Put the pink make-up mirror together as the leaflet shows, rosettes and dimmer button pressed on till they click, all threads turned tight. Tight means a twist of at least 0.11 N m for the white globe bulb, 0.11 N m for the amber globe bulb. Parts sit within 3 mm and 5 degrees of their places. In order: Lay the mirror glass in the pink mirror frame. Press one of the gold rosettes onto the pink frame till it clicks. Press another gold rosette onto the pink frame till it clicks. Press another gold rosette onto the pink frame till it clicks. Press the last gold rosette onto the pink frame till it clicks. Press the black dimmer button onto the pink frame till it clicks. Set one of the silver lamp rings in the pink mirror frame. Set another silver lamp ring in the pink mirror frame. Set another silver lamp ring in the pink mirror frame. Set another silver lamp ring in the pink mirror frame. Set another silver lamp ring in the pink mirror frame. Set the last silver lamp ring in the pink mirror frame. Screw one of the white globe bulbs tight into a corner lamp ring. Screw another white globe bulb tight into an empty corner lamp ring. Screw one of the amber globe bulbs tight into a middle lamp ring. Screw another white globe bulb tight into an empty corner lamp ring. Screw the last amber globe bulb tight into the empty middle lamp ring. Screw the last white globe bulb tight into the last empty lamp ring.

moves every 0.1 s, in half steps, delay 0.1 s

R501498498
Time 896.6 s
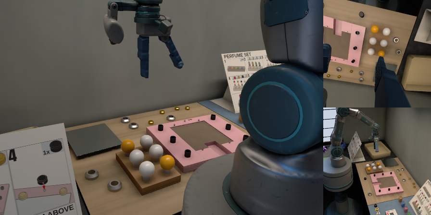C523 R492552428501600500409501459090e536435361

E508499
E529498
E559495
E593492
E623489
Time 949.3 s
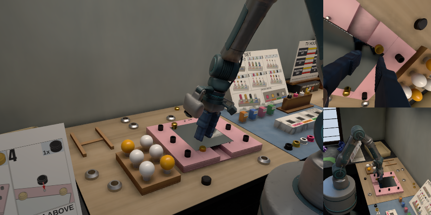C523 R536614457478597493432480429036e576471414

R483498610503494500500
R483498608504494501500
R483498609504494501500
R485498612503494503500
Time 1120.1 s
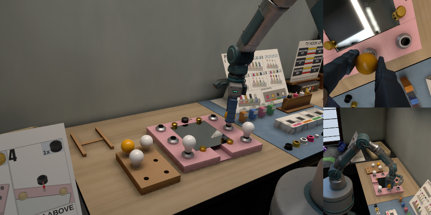C523 R576612490499600500544500590041e592479423

R511496488499578498500
hold
hold
hold
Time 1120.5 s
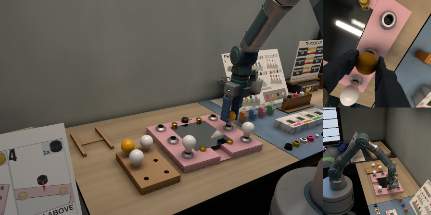C523 R578612488500600501579500561041e592478422

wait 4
R501494498500500500512
hold
hold
hold
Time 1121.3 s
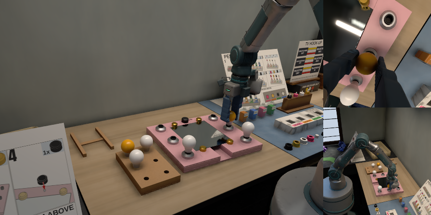C523 R578611488500600501579500562053e592478422

hold
hold
R496498502500474500500
R491498511500426500500
R484498515500390500500
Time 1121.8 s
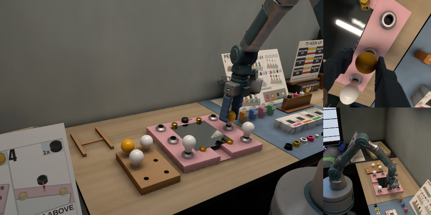C523 R578611489500600500571500571054e592479423

R476498512500376500500
R472498503500374500500
R472498497502372500500
R476498491502374502500
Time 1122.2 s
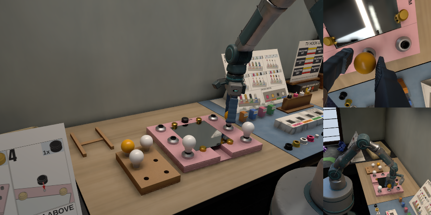C523 R572612491500600500480500598054e589480424

R477496485500374502500
R481496480500374500500
R483498477500374500500
R488498473501374502500
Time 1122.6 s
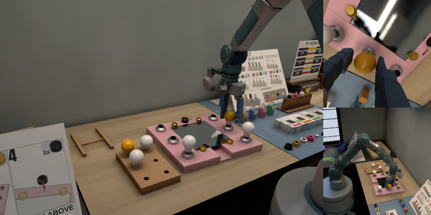C523 R568612488501600500416501555054e587479422

R494498471501374502500
R503496470500374500500
R507498472500374500500
R513498474500374500500
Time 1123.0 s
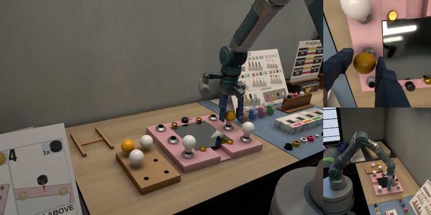C523 R567611483500600500405500469054e587477419

R519498478500374500500
R523498483500374500500
R525498487500374500500
R528496493500374500500
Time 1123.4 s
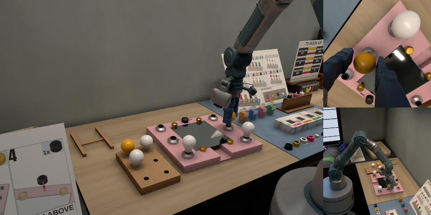C523 R571612479500600500465500406054e589475417

R527496499500374498500
R526498507500374498500
R524498511502374500500
R518498513502390501500
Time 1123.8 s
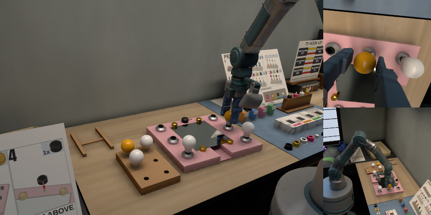C523 R577612480500600500560500420054e592475418

R509498512501418498500
R501498510500452497480
R498498504500478500500
hold
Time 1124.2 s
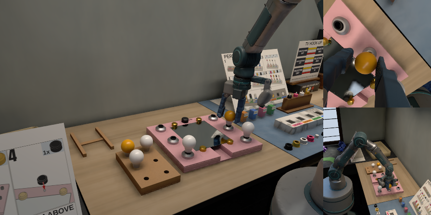C523 R578612482500600500587500451042e592476419

hold
R498498492502528499500
R492498486500576500500
R485498484500612500500
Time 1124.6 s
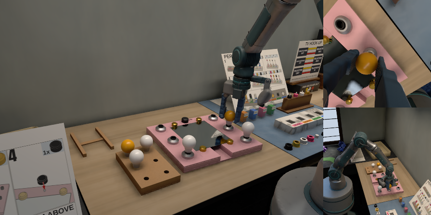C523 R578612482500600500580500440042e592476419

R481498485499624501500
R478498489499626502500
R476498495499626502500
R476498500500626502500
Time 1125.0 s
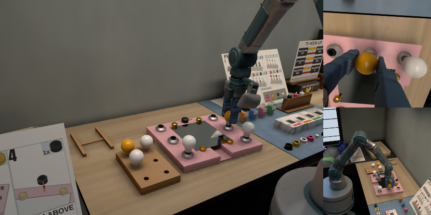C523 R574612480501600500505500400042e589475418

R478498505500626502500
R480498510501626502500
R483498514501626502500
R488498516503626503500
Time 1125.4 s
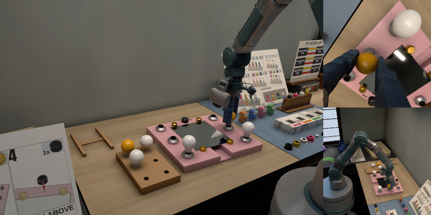C523 R569612482502600499418501442042e587477420

R492498519503626502500
R498498521502626501500
R502498521502628502500
R507498520502628502500
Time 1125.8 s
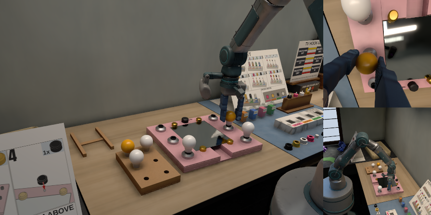C523 R568612486500600499404501528042e587479422

R511498518502626499500
R517498514502626499500
R521498511501626499500
R523498506501626498500
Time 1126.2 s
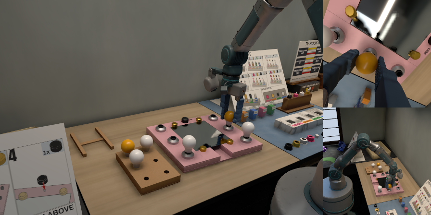C523 R571612490500600499452500588042e589480424

R523498501501626498500
R523498496500626498500
R524498491500626498500
R518496489499600498500
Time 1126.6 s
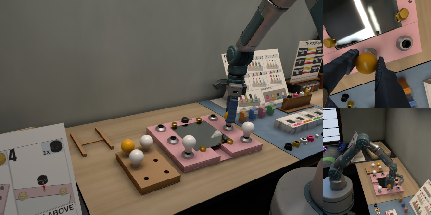C523 R576612490499600500538500592042e591479424

R510496492499552498500
hold
hold
hold
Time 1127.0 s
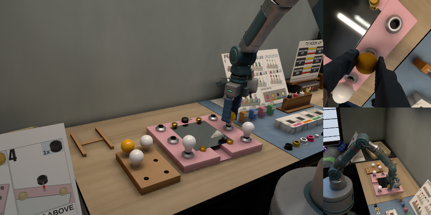C523 R577612489500600500567500574042e592479423

R500496497500498500512
hold
hold
hold
R494498503500474500500
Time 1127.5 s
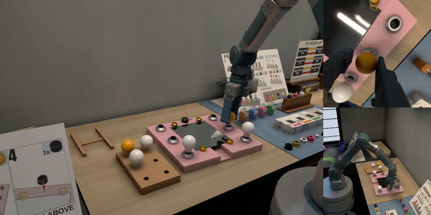C523 R577612489500600500567500575054e592479423

R488498511500426500500
R480498513500388500500
R476498506500374500500
R474498497502374499500
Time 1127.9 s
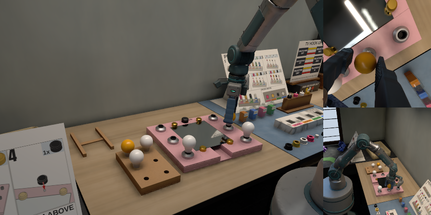C523 R574612491500600499506501600054e590481425

R473498492502374502500
R474496486502374502500
R479498483500374500500
R484498477500374500500
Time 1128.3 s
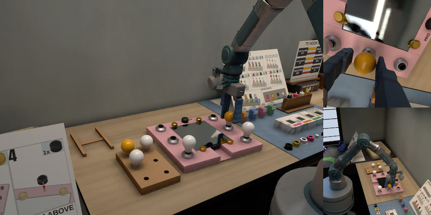C523 R569612489500600500426500567054e587480423

R487498474500374500500
R493496472501374502500
R500496471500374500500
R508498471500374500500
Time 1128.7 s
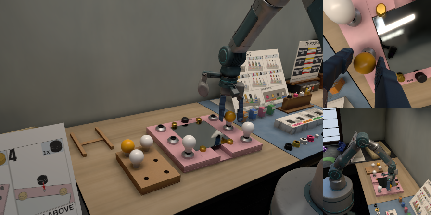C523 R567612484500600500401500484054e587478420

R512498474500374500500
R518498477500374500500
R521496483500374500500
R525498486500374500500
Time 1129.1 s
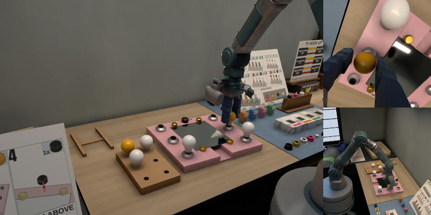C523 R570612480500600500441500419054e588476418

R527498491500374500500
R529498498499374498500
R526498504500374498500
R525498510500374500500
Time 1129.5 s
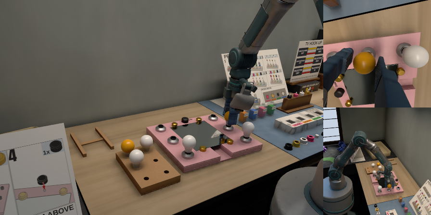C523 R575612479500600500526500404054e591475418

R522498515502374501500
R515496517503390499500
R505498514501418499500
R498498508500452500480
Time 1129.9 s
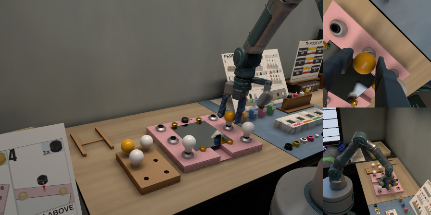C523 R579612482500600500589501454054e593476420

R497498503500480500500
hold
hold
hold
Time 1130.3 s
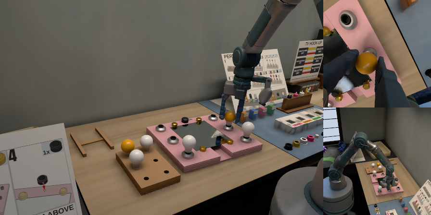C523 R579612483500600500594500467042e593476420

hold
R500498494500526500500
R495498485500572500490
R490498480499610498500
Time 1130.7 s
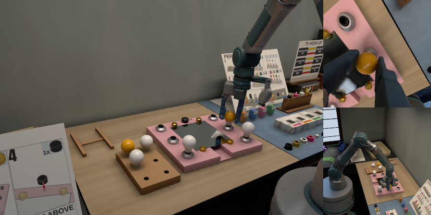C523 R578612482500600501579500439041e592476419

R484498482500624500500
R480498486499624501500
R478498490498624503500
R476498495499624504500
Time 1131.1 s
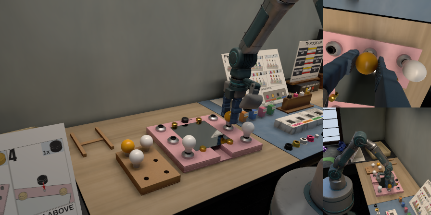C523 R574612480501600501514501401041e590475418

R478498499498624502500
R478498506498624502500
R480498510499624503500
R483498514499624503500
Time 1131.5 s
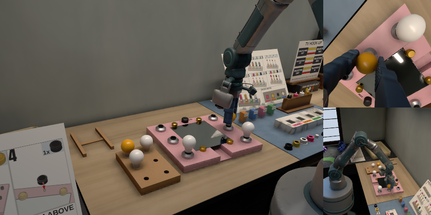C523 R569612481502600499424501434041e588477419

R487498518500624503500
R492498519502624504500
R496498520503624503500
R503498521502624502500
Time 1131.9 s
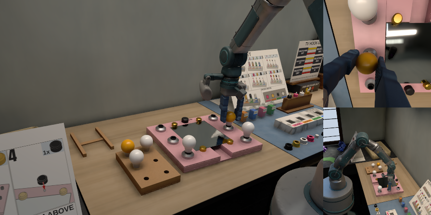C523 R568612485501600499400501506041e587479422

R507498520502626502500
R511498518502626501500
R516498516502624499500
R519498512501624499500
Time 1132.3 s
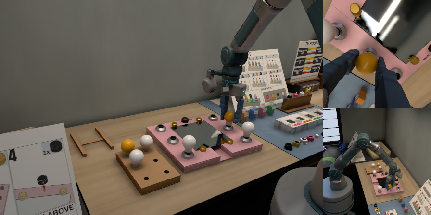C523 R571613489500600499451501587041e588480424

R523498506501624498500
R521498502501616498500
R519498498500602498500
R518496494502592500500
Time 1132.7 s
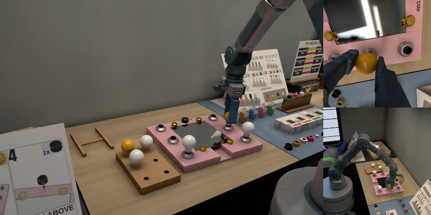C523 R574613490500600499517501598041e590480424

R515496493502586500490
R514496491500588500490
R512496487500590500490
R509496489500572500500
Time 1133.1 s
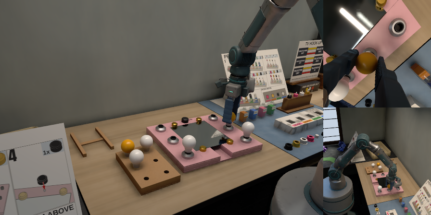C523 R577613488499600500570501571041e592479423

hold
R501496498500512500500
hold
hold
hold
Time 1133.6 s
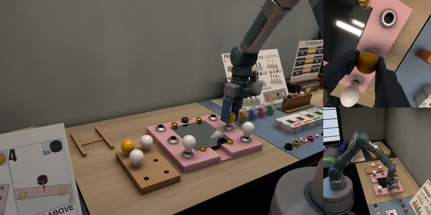C523 R578613488500600500580501560041e592479423

hold
R502496501501504498515
R503496502
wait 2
R500498497500500500500
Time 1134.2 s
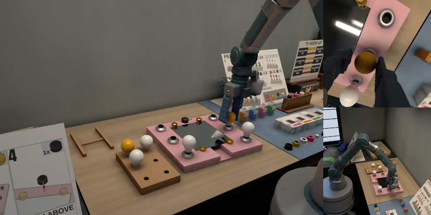C523 R578613488500600500581500559056e592479423

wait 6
R500500497
hold
hold
hold
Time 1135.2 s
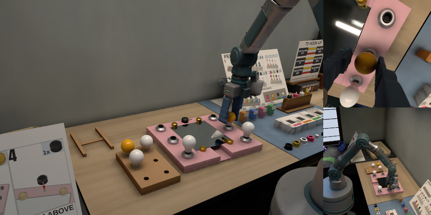C523 R578613488500600500581500559056e592479423

R500464497
R500432497
R495410496502498501500
R489412492500492500506
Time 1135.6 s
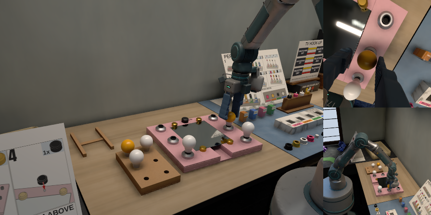C523 R578604488500600500581500559056e593474417

R469426485500480500500
R449444474500466500500
R424470463500450500500
R407486452500438500500
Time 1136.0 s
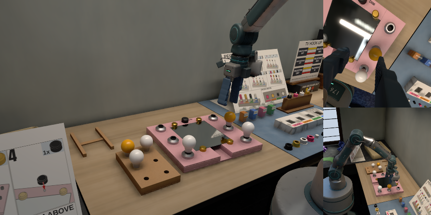C523 R571591485500600501569500572062e591470409

R396496447500432500500
R394498446498430501500
R392498447498428501500
R392498447498428501500
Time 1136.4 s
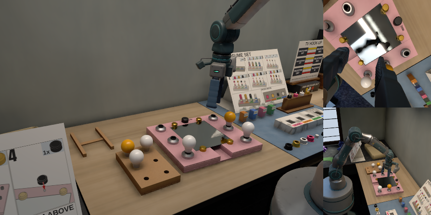C523 R550590475500600500528500596062e582469405

R392498446500428502500
R393498445500430502500
R394498445500430502500
R395498448498428502500
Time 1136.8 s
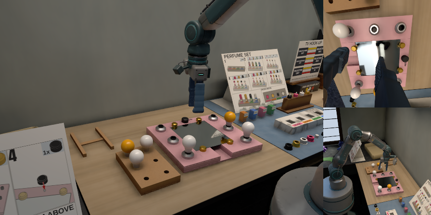C523 R528590464501600500477500597062e573470401

R395498447499428504500
R395500446498430504500
R394498447499430502500
R396500450499430502500
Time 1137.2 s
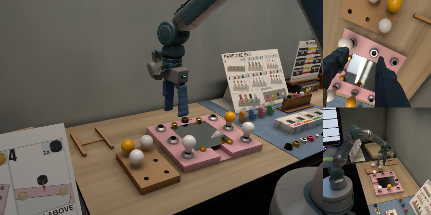C523 R506590453501600500433500574062e563474398

R407508453500438503500
R426520461500448503500
R452542475499466503500
R478558491499484503500
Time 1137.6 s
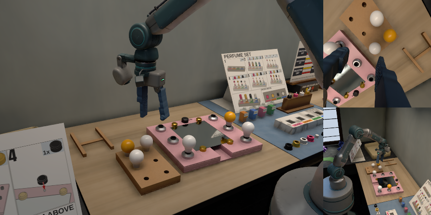C523 R488593445501600500408501540062e553479397

R495560498
R502544499
R504522499
hold
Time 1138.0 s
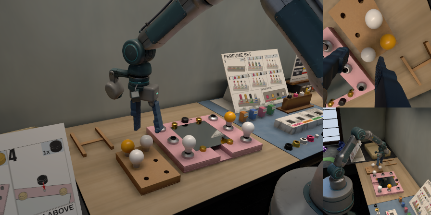C523 R486604444500600500407500537062e549483400

R502498499500500500500
hold
R502498499
hold
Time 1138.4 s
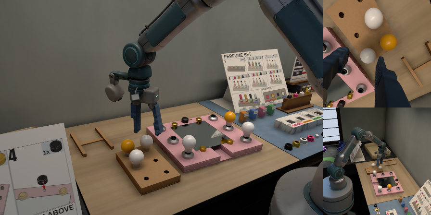C523 R486605444500600500407500537062e549483400

hold
R504496500
hold
R504496500
hold
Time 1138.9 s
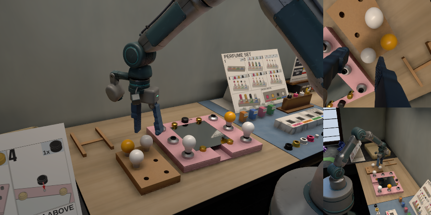C523 R486605444500600500407500537062e549483400

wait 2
R503516503
R504536505
R504548505
R503544501
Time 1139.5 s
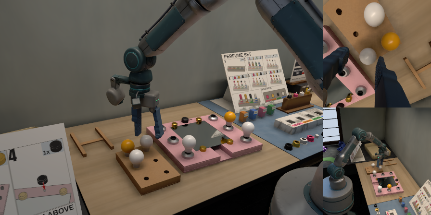C523 R486611445501600500407501537062e547486402

R502534499
R502526499
R504512499
R507502497
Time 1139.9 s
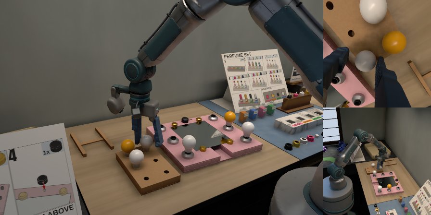C523 R486617445500600500407501537062e545489403

hold
hold
R502498499
R502498499500500500472
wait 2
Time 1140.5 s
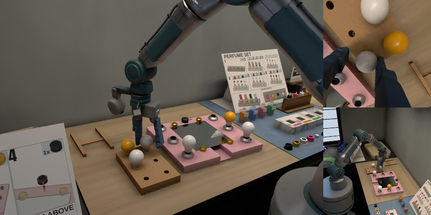C523 R487617445500600500407500537062e545489403

hold
hold
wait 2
R502496499501500502490
hold
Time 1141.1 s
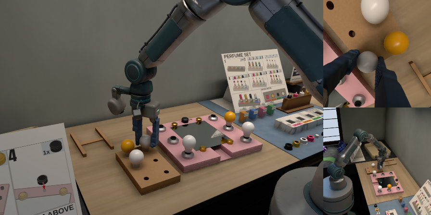C523 R487617445500600500407500537040e545489403

R502496499500500500500
hold
R502498499
hold
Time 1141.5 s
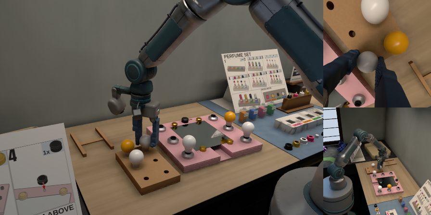C523 R487617445500600500407500537040e545489403

hold
R504468499
R504440500500494500500
R510434509501474502500
R516454520500454500500
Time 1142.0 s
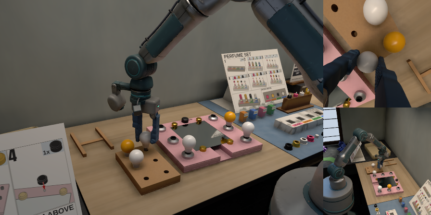C523 R487610445500600500406500534040e549484401

R522474531500436500500
R525484533500426500500
R527488536500420500500
R526488535500418500500
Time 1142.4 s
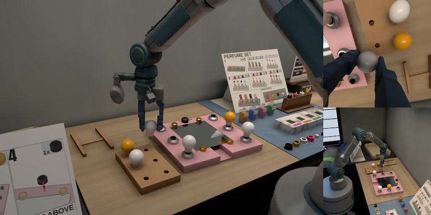C523 R492605452500600500402500480040e552483404

R527488536500420500500
R528488534502420501500
R529488536502420501500
R527490534501418498500
